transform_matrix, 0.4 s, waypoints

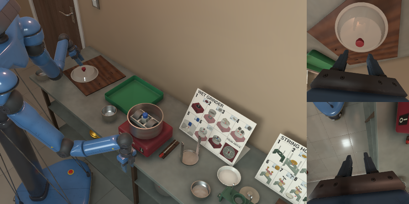R 567 -268 918, 0 0 -100, 73 68 0, 36. L 204 698 916, 41 -1 -91, 0 100 -1, 56. Base. Camera 656 -1190 2278, 4 72 -69, 100 -5 0
right matrix: -0.679 0.734 0.003 0.567 0.734 0.679 -0.002 -0.268 -0.004 0.000 -1.000 0.918; gripper: 0.036
left matrix: -0.913 0.002 0.408 0.204 -0.001 1.000 -0.006 0.698 -0.408 -0.006 -0.913 0.916; gripper: 0.056
base: 0.000 0.000 0.000

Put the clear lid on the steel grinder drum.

right matrix: -0.679 0.734 0.002 0.568 0.734 0.679 -0.002 -0.268 -0.003 0.000 -1.000 0.918
left matrix: -0.914 0.001 0.406 0.204 0.000 1.000 -0.002 0.700 -0.406 -0.002 -0.914 0.849
